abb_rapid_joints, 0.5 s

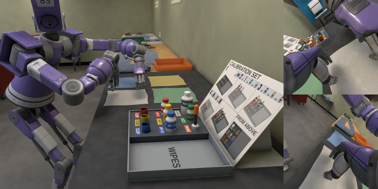R joints 88 11 -64 104 80 -82 -28, 368 126 69, 0 0 -100, -35 94 0, 54, tips 15 12 125, 21 80 125, 4 82 125, -12 81 122. L joints 104 60 -78 101 102 -59 -35, 510 181 70, 0 0 -100, -35 94 0, 51, tips 15 -15 124, 21 -81 125, 4 -82 125, -13 -82 122. Torso joints 388. Base. Camera 914 -978 480, -29 89 -36, 95 30 -3
T_ROB_R: MoveAbsJ [88.2,10.8,-63.6,104.1,80.2,-81.7,-27.9], vmax, fine, tool0;
T_ROB_R: g_MoveTo 53.8;
T_ROB_R: Set_thumb [15.2,12.2,124.6];
T_ROB_R: Set_index [20.9,80.2,125.4];
T_ROB_R: Set_middle [3.9,81.9,124.9];
T_ROB_R: Set_ring [-12.3,81.4,121.6];
T_ROB_L: MoveAbsJ [104.0,59.9,-77.8,101.0,102.5,-58.7,-34.8], vmax, fine, tool0;
T_ROB_L: g_MoveTo 51.5;
T_ROB_L: Set_thumb [14.9,-14.8,124.2];
T_ROB_L: Set_index [20.9,-80.6,125.3];
T_ROB_L: Set_middle [4.1,-82.0,125.5];
T_ROB_L: Set_ring [-12.6,-81.7,121.8];
Set_torso [388.3];
Set_base [0.0,0.0,0.0];

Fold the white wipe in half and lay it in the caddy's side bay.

T_ROB_R: MoveAbsJ [83.9,11.4,-66.4,102.0,76.5,-78.1,-31.7], vmax, fine, tool0;
T_ROB_R: g_MoveTo 51.6;
T_ROB_R: Set_thumb [15.2,12.5,124.6];
T_ROB_R: Set_index [20.9,79.1,125.4];
T_ROB_R: Set_middle [3.9,80.3,125.2];
T_ROB_R: Set_ring [-12.3,81.1,121.6];
T_ROB_L: MoveAbsJ [98.6,59.2,-78.6,99.1,100.6,-54.2,-38.2], vmax, fine, tool0;
T_ROB_L: g_MoveTo 52.2;
T_ROB_L: Set_thumb [14.9,-12.8,124.2];
T_ROB_L: Set_index [20.9,-80.6,125.1];
T_ROB_L: Set_middle [4.1,-80.3,125.5];
T_ROB_L: Set_ring [-12.6,-81.3,121.8];
Set_base [0.1,-0.2,0.0];
